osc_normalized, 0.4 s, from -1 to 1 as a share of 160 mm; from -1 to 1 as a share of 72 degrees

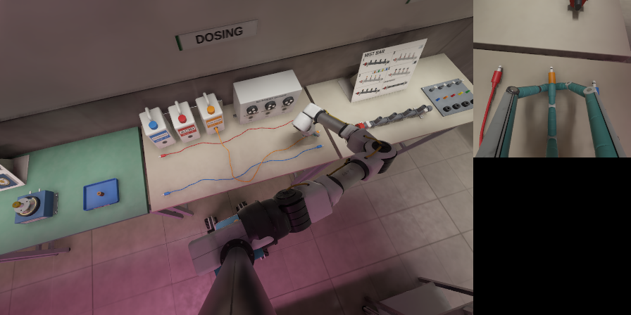R 369 -690 9, 0 -57 -82, -86 42 -29, 9, tips 0 -8 200, 9 5 200, 12 -7 186. Base. Camera 32 -34 1078, 33 -14 -93, -39 -92 -1

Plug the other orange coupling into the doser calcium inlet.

[0.006, 0.028, 0.284, 0.001, 0.001, 0.097, 1.00, 0.000, 0.000, 0.000, 0.000, 0.000, 0.000, 0.000, 0.000, 0.000, 0.000, 0.000, 0.000]
